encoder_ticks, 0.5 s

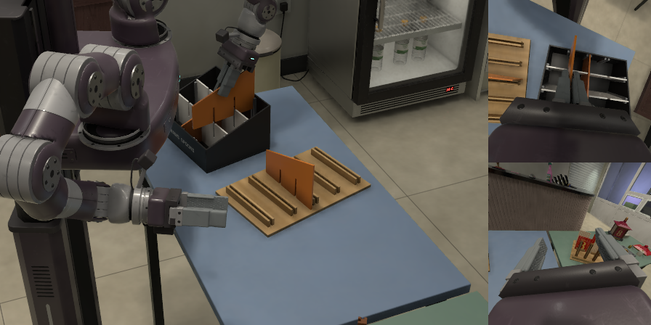R joints 104 66 31 133 -96 -77 105, 256 -298 296, 100 -1 -7, 2 -91 41, 94. L joints 38 44 25 107 -3 34 1, 223 325 180, -41 -29 -86, -59 81 1, 8. Torso joints 877. Base. Camera 336 -1413 1187, -3 82 -58, 100 3 0
3231,2797,2403,3566,960,1173,3245,94,2482,2546,2331,3269,2014,2438,2058,8,877,0,0,2048

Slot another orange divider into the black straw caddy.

3231,2797,2403,3566,960,1173,3245,94,2482,2601,2343,3228,2013,2409,2059,0,877,0,0,2048
